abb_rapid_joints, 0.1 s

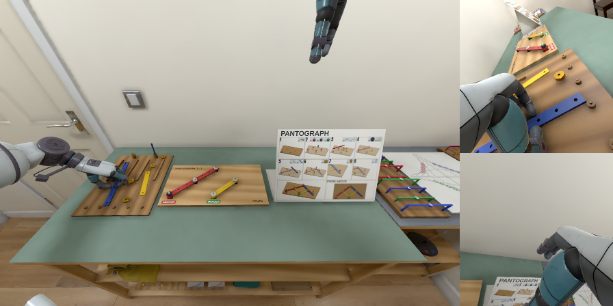R joints 138 29 -74 101 77 -105 74, 689 -14 528, 0 0 -100, 99 -11 0, 119, tips 21 -14 152, 30 130 154, 6 130 155. L joints 118 103 -114 93 132 -57 -87, 446 674 8, 4 -4 -100, -56 83 -6, 11, tips 24 -36 133, 26 -81 136, 8 -54 93. Torso joints 453. Base. Camera 210 30 570, 72 27 -63, 35 -94 0
T_ROB_R: MoveAbsJ [137.9,29.2,-73.8,101.3,77.4,-104.7,73.8], vmax, fine, tool0;
T_ROB_R: g_MoveTo 119.0;
T_ROB_R: Set_thumb [21.3,-13.6,151.9];
T_ROB_R: Set_index [29.9,129.6,153.6];
T_ROB_R: Set_middle [5.8,130.3,154.5];
T_ROB_L: MoveAbsJ [118.4,103.2,-114.1,93.0,132.2,-57.4,-86.8], vmax, fine, tool0;
T_ROB_L: g_MoveTo 11.2;
T_ROB_L: Set_thumb [24.5,-35.8,133.1];
T_ROB_L: Set_index [25.8,-80.7,135.6];
T_ROB_L: Set_middle [8.4,-54.1,92.6];
Set_torso [452.5];
Set_base [0.0,0.0,0.0];

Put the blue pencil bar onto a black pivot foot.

T_ROB_R: Set_thumb [21.2,-13.5,151.9];
T_ROB_R: Set_index [30.0,129.5,153.6];
T_ROB_R: Set_middle [5.7,130.2,154.5];
T_ROB_L: MoveAbsJ [118.4,103.2,-114.2,92.9,132.3,-57.4,-86.9], vmax, fine, tool0;
T_ROB_L: g_MoveTo 11.1;
T_ROB_L: Set_thumb [24.5,-35.4,133.4];
T_ROB_L: Set_index [25.7,-80.6,135.5];
T_ROB_L: Set_middle [8.4,-54.2,92.2];
Set_base [0.1,-0.1,0.0];
